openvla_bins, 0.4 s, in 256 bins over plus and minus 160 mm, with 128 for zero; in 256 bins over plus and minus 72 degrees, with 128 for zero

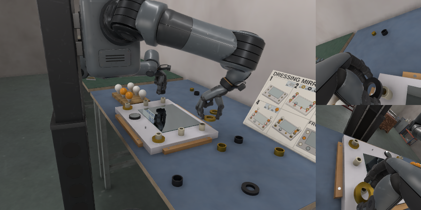R 216 45 1012, -1 94 35, -99 -7 14, 44, tips 16 13 123, 26 74 125, 6 73 124, -13 42 56. L 19 -84 1341, 1 93 37, -31 36 -88, 44, tips 17 -12 124, 26 -73 125, 6 -72 125, -13 -42 57. Base. Camera 507, 1 -93 -36

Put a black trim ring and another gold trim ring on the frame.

114 121 150 128 126 128 78 128 128 128 128 128 128 128 128 128 128 128 128 77 133 101 128 125 127 79 128 128 128 128 128 128 128 128 128 128 128 128 128 128 128
